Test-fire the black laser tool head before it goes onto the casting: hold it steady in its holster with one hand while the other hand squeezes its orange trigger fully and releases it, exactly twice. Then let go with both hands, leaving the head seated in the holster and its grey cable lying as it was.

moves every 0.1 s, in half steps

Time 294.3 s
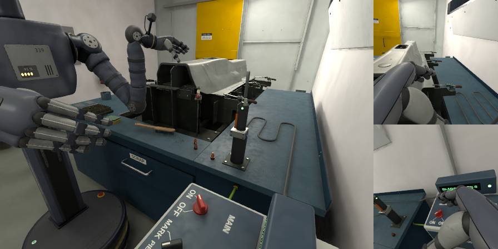C524 R452526323548552570584497445096t515488623i521606624m504606625r487607622l472604602e351556321 L494501466578563501468540414096t515512623i521394624m504394625r487393622l472396602e436559457

hold
Rt507504501i500503499m500501500
Rt537527501i501509496m500509499r500504499
Rt558557487i503525486m500522495r499513495l497504497
Rt551582467i505530479m500539482r497528485l494509493
Rt511588453i505530475m500536479r496531480l490516486
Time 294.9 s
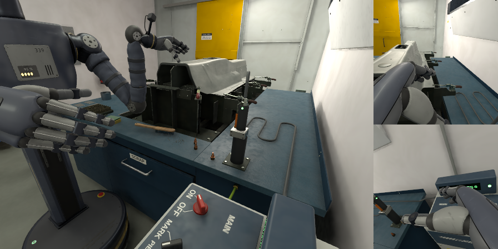C524 R452526323548552570584497445082t564524619i523621617m504622623r487615619l471605602e351556321 L494501466578563501468540414096t515512623i521394624m504394625r487393622l472396602e436559457

Rt486562463i503516485r496522484l491516485
Ri501508491m501509491r498511489l493513487
Rt487511494r499504495l497505493
Rt492505499i500502497l498503496 Lt500499500i500501500m500501500r500501500l500501500
R505498512496498499500 L505498495499502502500t500497501i500502501r500502500
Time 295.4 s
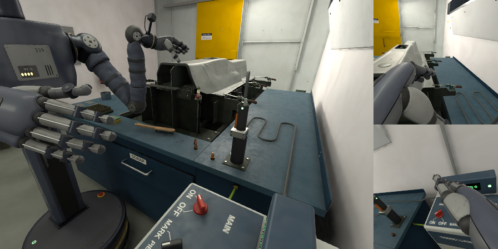C524 R452526323548552570584497445030t558602576i526640601m505653602r483644598l460622586e351556321 L494501466578563501468540414096t515512623i521395624m504394625r487393622l472396602e436559457

R515496529491496495500l500501499 L513492489499504504500t500491502i500504501m500503500r500503500l500501501e509488476
R528494548483494493500t499501499 L524488482498508506500t500499501i500501501l500503502e516480467
R539492565478492490500t501500499 L532484476495512509500t500499500i500502500m500501500l500499500
R548490578474490488500t501500499 L539484472495514511500m500502500r500502500l500501501
R550490585472490488500t500500499 L542480468495516511500i500499500m500501500r500501500l500499499
